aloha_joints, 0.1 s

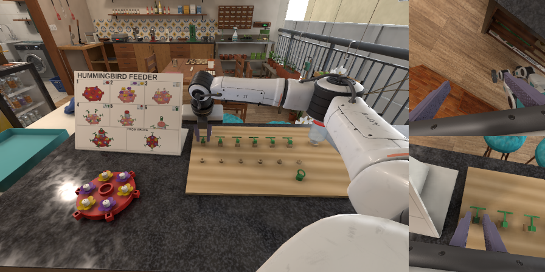R joints 95 58 -96 90 -109 82 -105, 571 -417 45, 29 -26 -92, -66 -76 0, 28. L joints 0 128 18 97 131 -100 17, 352 408 278, 0 0 -100, 0 -100 0, 128. Torso joints 370. Base. Head -40 34. Camera 138 -57 437, 63 -53 -56, -65 -76 0
[0.008, 2.241, 0.319, 1.695, 2.288, -1.745, 0.300, 1.00, 1.664, 1.013, -1.673, 1.578, -1.909, 1.438, -1.834, 0.22, 0.370, 0.000, 0.000, 0.000, -0.702, 0.599]

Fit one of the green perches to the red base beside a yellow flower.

[0.007, 2.240, 0.319, 1.694, 2.288, -1.745, 0.300, 1.00, 1.663, 1.017, -1.671, 1.581, -1.909, 1.434, -1.834, 0.00, 0.370, 0.000, 0.000, 0.000, -0.700, 0.599]
